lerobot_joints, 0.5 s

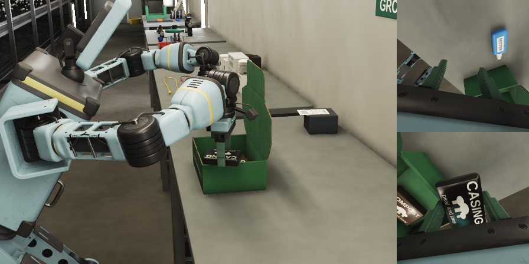R joints 130 45 -81 92 -82 101 -110, 554 -251 132, 2 6 -100, -36 -93 -7, 70. L joints 139 46 -100 79 -61 88 -98, 578 265 122, -7 -32 -94, 77 -62 16, 60. Torso joints 336. Base. Camera 324 -1671 635, 11 95 -29, 99 -12 -3
{"right_j1.pos": 130.0, "right_j2.pos": 44.7, "right_j3.pos": -80.8, "right_j4.pos": 91.6, "right_j5.pos": -82.0, "right_j6.pos": 101.3, "right_j7.pos": -110.4, "right_grip.pos": 63, "left_j1.pos": 139.2, "left_j2.pos": 46.2, "left_j3.pos": -100.2, "left_j4.pos": 79.2, "left_j5.pos": -60.6, "left_j6.pos": 87.7, "left_j7.pos": -97.6, "left_grip.pos": 54, "t1.pos": 335.7, "forward.pos": 0.0, "left.pos": 0.0, "turn_left.pos": 0.0}

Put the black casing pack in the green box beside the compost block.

{"right_j1.pos": 131.0, "right_j2.pos": 24.9, "right_j3.pos": -83.3, "right_j4.pos": 79.4, "right_j5.pos": -83.8, "right_j6.pos": 100.9, "right_j7.pos": -122.6, "right_grip.pos": 60, "left_j1.pos": 130.4, "left_j2.pos": 30.5, "left_j3.pos": -98.7, "left_j4.pos": 45.1, "left_j5.pos": -50.9, "left_j6.pos": 87.9, "left_j7.pos": -85.3, "left_grip.pos": 54, "t1.pos": 333.7, "forward.pos": 0.0, "left.pos": -0.1, "turn_left.pos": 0.0}
